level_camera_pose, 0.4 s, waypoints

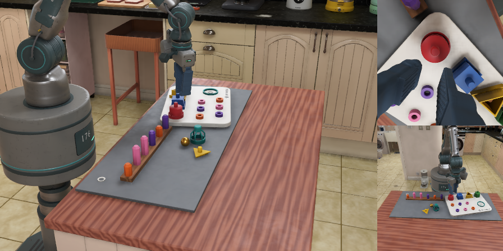R -27 553 1402, -2 100 5, -40 -6 91, 25. Base. Camera 669, 0 44 90, 100 0 0
R493638601498600505460494591025 B500500500

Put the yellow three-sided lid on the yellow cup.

R502642563499600502460498592025
